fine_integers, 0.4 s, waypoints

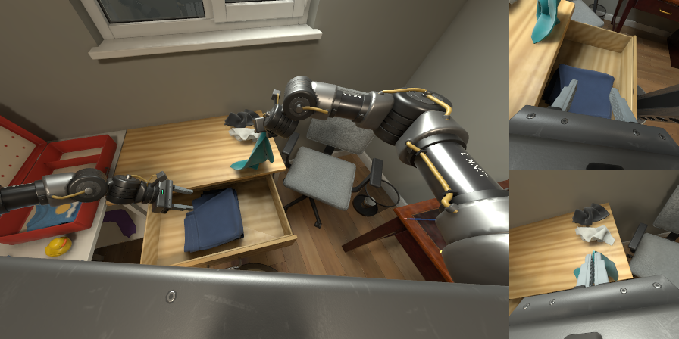R 653 -6 466, 72 21 -66, 28 -96 0, 4. L 396 270 305, 20 -69 -70, -96 -28 0, 59. Base. Head 3 54. Camera 124 4 904, 58 3 -81, 5 -100 0
65345,-574,46585,-27340,-3891,-12402,421,39556,27029,30454,20272,-15166,8565,5930,0,0,0,517,9486

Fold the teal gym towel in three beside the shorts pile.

65277,-565,51496,-27348,-3890,-12406,589,39514,27035,35365,20274,-15170,8557,5930,-1,0,-1,491,9496
